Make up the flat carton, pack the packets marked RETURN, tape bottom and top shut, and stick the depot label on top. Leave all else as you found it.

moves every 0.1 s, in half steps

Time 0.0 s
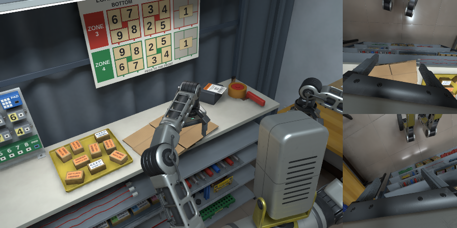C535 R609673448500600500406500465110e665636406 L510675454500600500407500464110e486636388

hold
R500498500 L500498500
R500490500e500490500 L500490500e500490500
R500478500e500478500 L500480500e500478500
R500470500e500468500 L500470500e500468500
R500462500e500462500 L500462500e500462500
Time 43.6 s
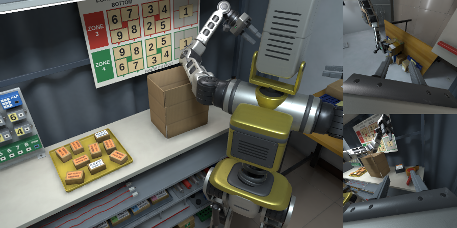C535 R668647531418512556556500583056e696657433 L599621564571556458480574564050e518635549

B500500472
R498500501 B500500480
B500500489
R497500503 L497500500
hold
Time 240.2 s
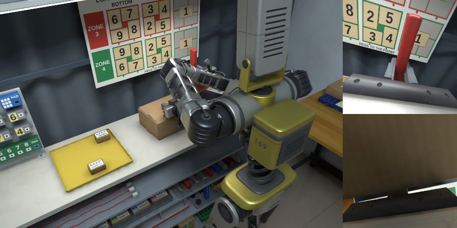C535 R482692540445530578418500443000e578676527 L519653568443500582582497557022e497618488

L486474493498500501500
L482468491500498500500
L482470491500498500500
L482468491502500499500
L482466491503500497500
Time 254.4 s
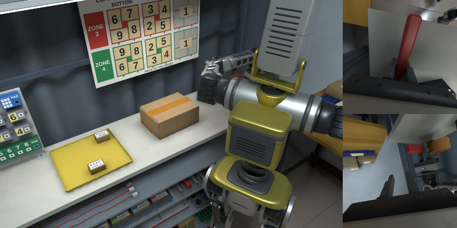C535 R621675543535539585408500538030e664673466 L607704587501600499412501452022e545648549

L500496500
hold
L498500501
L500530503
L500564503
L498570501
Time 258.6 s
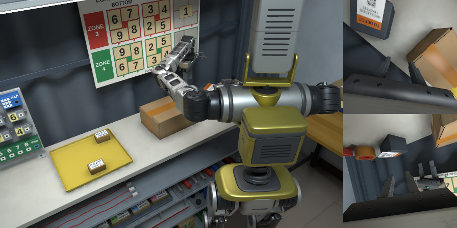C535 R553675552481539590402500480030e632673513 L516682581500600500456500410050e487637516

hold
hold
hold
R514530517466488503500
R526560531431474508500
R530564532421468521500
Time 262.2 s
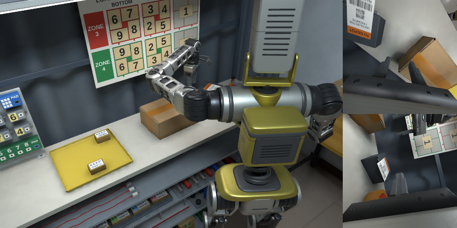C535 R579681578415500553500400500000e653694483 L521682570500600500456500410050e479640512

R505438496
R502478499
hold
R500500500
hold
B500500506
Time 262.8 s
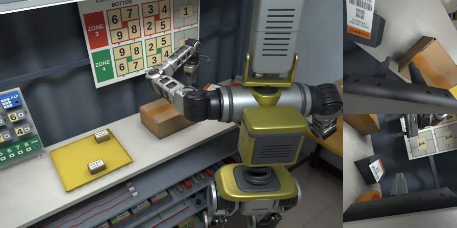C535 R579676577415500553500400500000e657691485 L521682570500600500456500410050e479640512

B500500519
L497500500 B500500534
R497500500 L496500498 B500500547
R497500500 B500500558
R497500500 L499500498 B500500566
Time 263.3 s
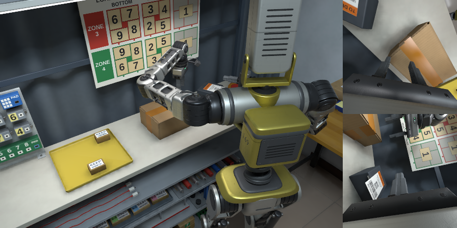C535 R560676577409500541500400500000e649691496 L503682561500600500469500405050e470640499

B500500571
B500500573
B500500571
L500500500 B500500567
B500500559
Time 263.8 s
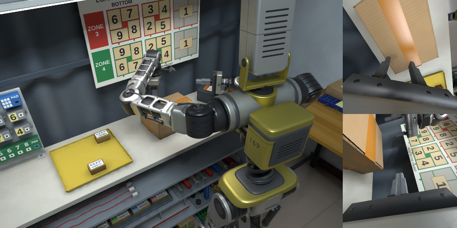C535 R523676569401500515500400500000e631691514 L472682538500600500495500400050e457641469

B500500549
B500500537
L501500502 B500500523
R503500503
R504500502 L503500503
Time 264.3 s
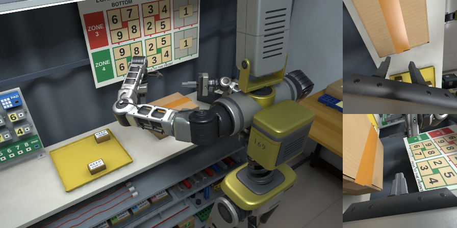C535 R507676562400500503500400500000e621691521 L461682525500600500507500400050e454641455

R504500502
hold
hold
hold
R499500496502496499500 L503500500502506499494
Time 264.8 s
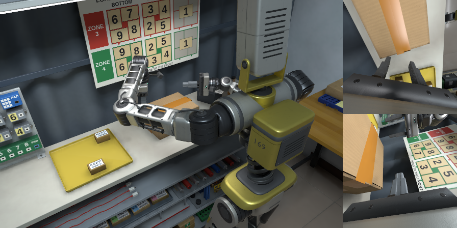C535 R508676562400500503500400500000e622691521 L461682526500600500506500400049e454641456

R497502471502478490500 L509498498508536491500
R494504445503458482500 L517496496513570481494
R492504434505448478500 L520492496519584479500
R496504433506446476500 L522492495523586481494
R502504433508446478500 L522492495527586483500
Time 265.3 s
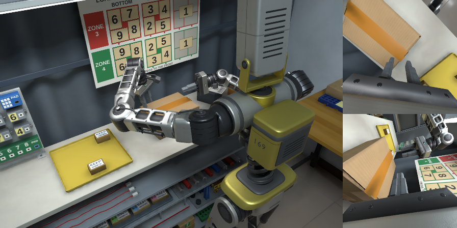C535 R507677547408518464484402492000e618685529 L466680525519598510445519419032e452643450

R504504439506450479500 L520492493531586484494
R502502462504468486500 L520490496537586488500e490510472
L519490495539584491494
L520488493545580494500
L519488495547578497493
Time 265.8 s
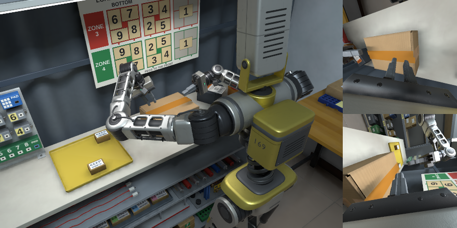C535 R508677541419526448478403486000e613680534 L472677524540589522410542491013e449647443

L517488496551576499500
L519486495554574502496
L518486493558572507500
L516486494562570508493
L513486494560566510500
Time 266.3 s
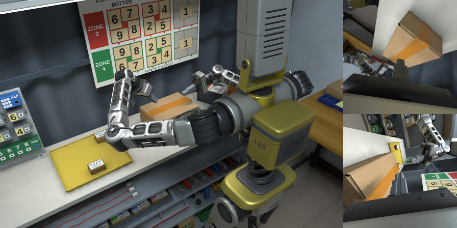C535 R508677541419526448478403486000e613680534 L476674522555576534429521567000e449653435

L513486494556558511500e499514477
L510492497538536508500e499506483
L504498499517516504500
hold
L500500500
hold
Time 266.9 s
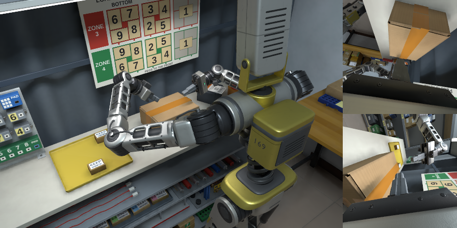C535 R508677541419526448478403486000e613680533 L478672522559571538446500584000e449655432

hold
R550512507495518504510
R600524520492538509512
R620530541493550514500
R613532557496556514505
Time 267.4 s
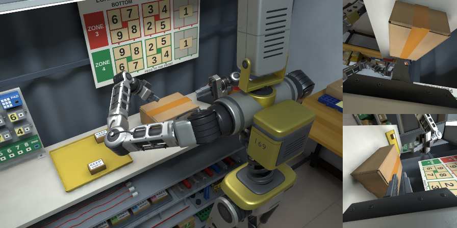C535 R528682547405518473483402496017e634685524 L478672522559571538446500584000e449655432

R609536568497562515500
R610536572500566516506
R613540570502568514500
R615544568503568513505
R616548573505568512500e503532385
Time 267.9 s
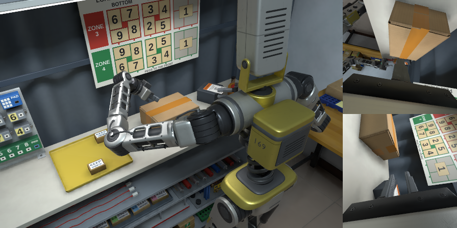C535 R558693566406505533496400502028e655689495 L478672522559571538446500584000e449655432

R608548576505564509500e474536404
R572544570502550506500e459536445
R530534558501532504500e457530483
R507518536501518502500
R503508516500508500503 L500500500
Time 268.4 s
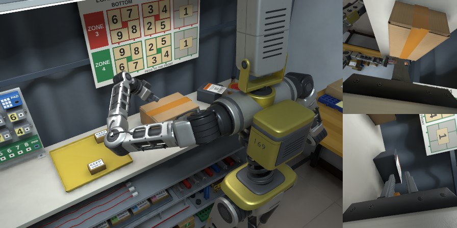C535 R570701581421500562500400500028e648697483 L478672522559571538446500584000e449655432

hold
R498502501
hold
hold
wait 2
R489502517500502500493
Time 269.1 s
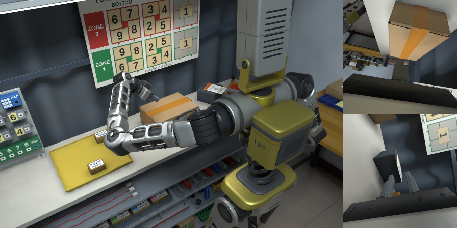C535 R570701581422500562500400500031e648697483 L478672522559571538446500584000e449655432

R476502533501502502487
R469500534501502502500
R471502527
R482500515
R494500505
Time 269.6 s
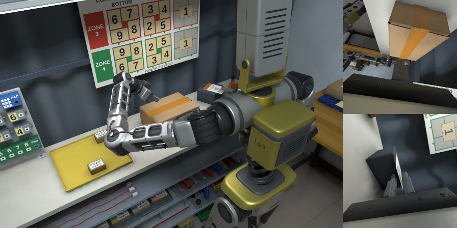C535 R564702588423499563501400500018e642699490 L478672522559571538446500584000e449655432

hold
R502500499500500500482
hold
R500500500
hold
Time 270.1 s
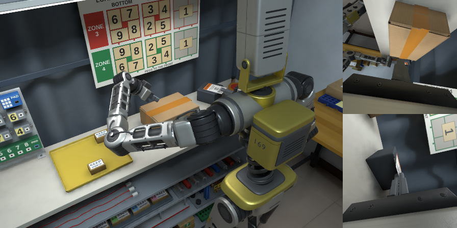C535 R564702588423500563500400500000e642699490 L478672522559571538446500584000e449655432

hold
hold
R502498499
R514492491
R527486483
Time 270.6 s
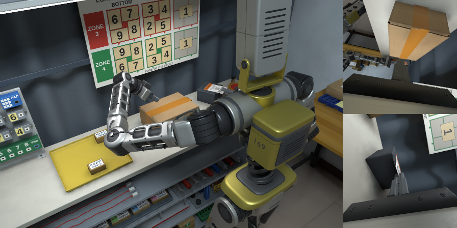C535 R566701587423500563500400500000e643698490 L478672522559571538446500584000e449655432

R536478475
R539468475
R542446473
R544430471500500500500
R529450478e560454500
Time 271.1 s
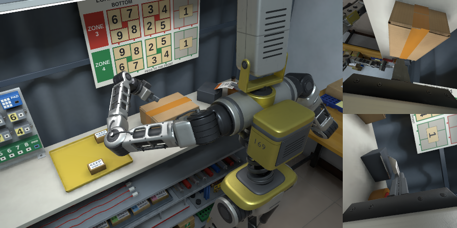C535 R577688580423500563500400500000e658690485 L478672521559571538446500584000e449655432

R511480491e525478502
Re503496500
hold
R500500500
hold
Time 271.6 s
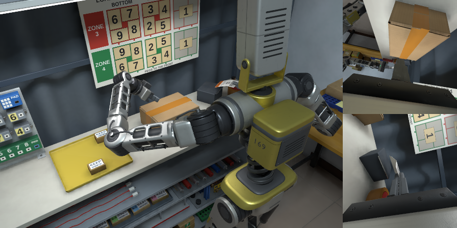C535 R577687579423500563500400500000e662687485 L478672522559571538446500584000e449655432

R492498496500496500500
R452492480497480505500
R410486461495462509500
R390482449495452509500
R387480446497448505500
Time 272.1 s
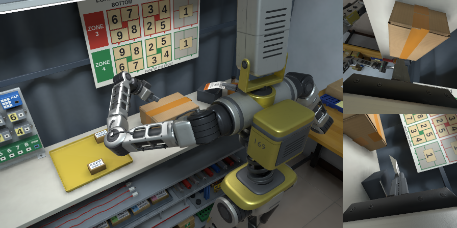C535 R558683570408496539506400504000e657689492 L478672522559571538446500584000e449655432

R391480445498448501500
R393482444500446497500
R393482441504446492500
R396484441507446486500
R397486440509448482500
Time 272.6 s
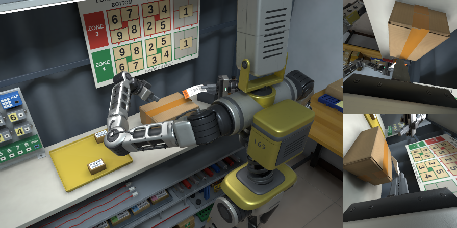C535 R529679554401502490497400502000e643689514 L478672522559571538446500584000e449655432

R400486440512448477500
R400488440515450472500
R410490445517454470500
R443494467512472480500
R480498488505490491500
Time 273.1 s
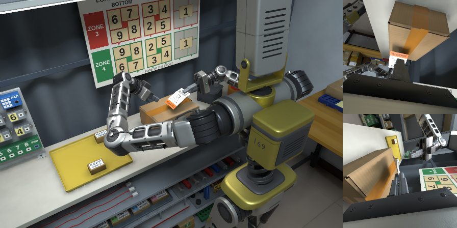C535 R508676541413525457478403486000e619680533 L478672522559571538446500584000e449655432

hold
R500498500
hold
hold
R500512500 L516516510
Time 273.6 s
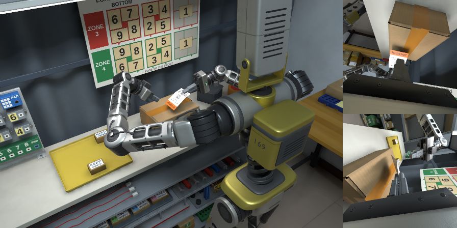C535 R508676541414526457478403486000e618680534 L478672522559571538446500584000e449655432

R500526500 L532532520
R501532502 L538540523
R501530502 L535538523502500499500
R500530500 L535538523
R498530501 L536538525
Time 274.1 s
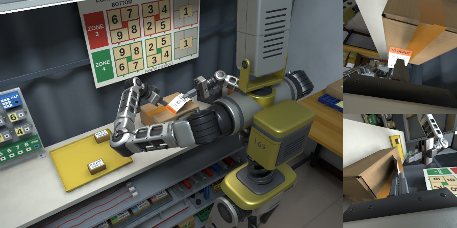C535 R508684541413526457478403486000e618682531 L488683528560570538446500584000e452660437

R498530501e499504496 L533536524
R500526500e500504497 L529540520
R500520500500500500500e500504497 L517544511
R500512500500498500510 L505544503
R500504500500500500508 L500530500
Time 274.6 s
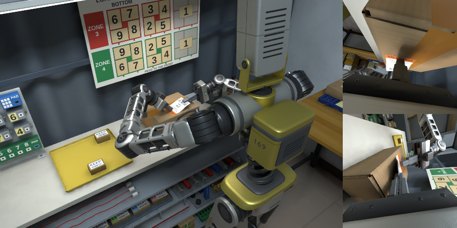C535 R508690542414526456478403486010e618684530 L493693532560570539446500584000e455666440

R500498500500500500513
R500498500
R501496502
R512496508
R523498518
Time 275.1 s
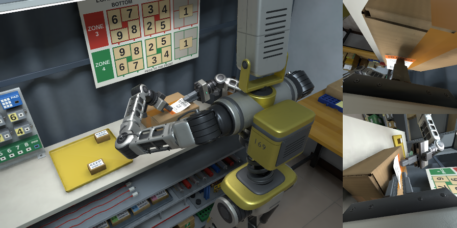C535 R510689542414526457478403486013e619683530 L493692532560570539446499584000e455666439

R528500521
R531498521 L500514500
R540480526 L505504503
R552464534 L511494507
R558454538 L516484510
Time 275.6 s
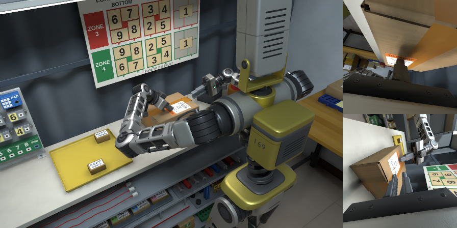C535 R521684550414526457478403486013e626681532 L494692533560570538446500584000e455666440

R555456535 L517476511
R534472521 L530484517
L539500525
L527520519
L511534507
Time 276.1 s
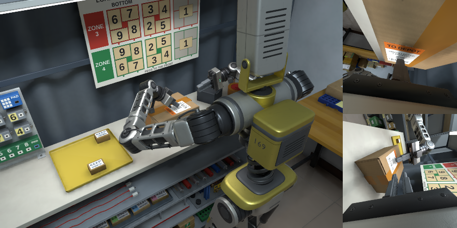C535 R527679554414526456478403486013e630678533 L501692537560571538446500584000e458666446

L502526499
hold
L500514500
L500510500
L508494504
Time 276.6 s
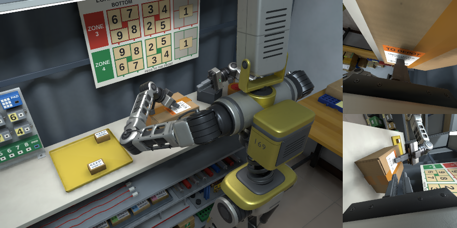C535 R527679554414526457478403486013e630678533 L502692537560570539446500584000e458667446

L519476510
L536474522e506484529
L543492527
L528520518
L508534506
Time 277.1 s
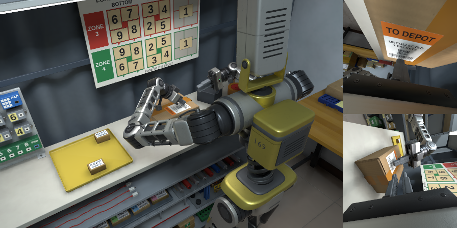C535 R527679554414526456478403486013e630678533 L509692542560571538446500584000e461666452

L500526500500498500500
L500514500
hold
R500500503500500500511 L493506495498500501514
R503498503 L475468482
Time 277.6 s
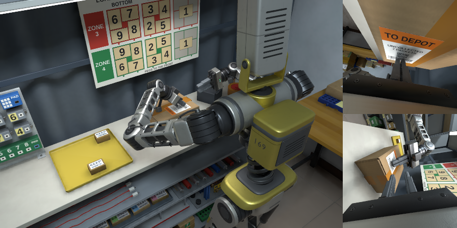C535 R527679554414526456478403486024e630678533 L509692542560570539445500584014e461667451

R507494505500500500522 L452424467498500501540
R511490507 L429404455
R514486507500500500523 L414412444500502500528
R513486510 L406418440
R513488510 L411424444
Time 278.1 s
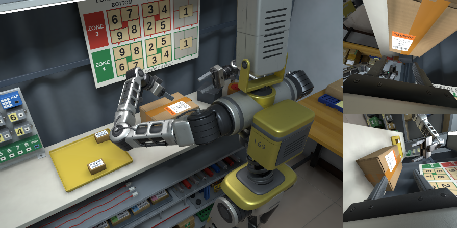C535 R530676556414526457478403486070e631676534 L487669528559570539446499584071e452657441

R509494505 L444452464
R504498502 L478482487
L496498498
hold
hold
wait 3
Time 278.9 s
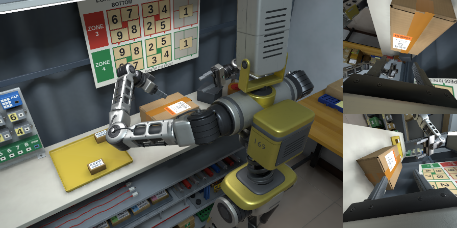C535 R531675556414526456478403486070e632676534 L482665525560570539446500584071e449654437

L503500500
hold
hold
hold
hold
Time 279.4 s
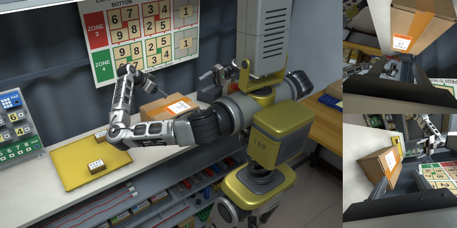C535 R531675556414526456478403486070e632676534 L483665525560570539446500584071e449654437

hold
hold
hold
hold
hold
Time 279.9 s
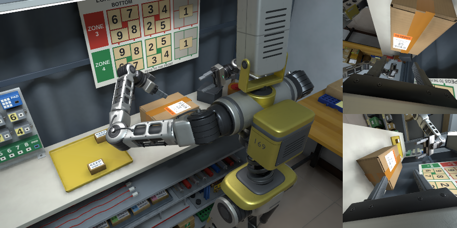C535 R531675556414526456478403486070e632676534 L483665525560570539446500584071e449654437

done
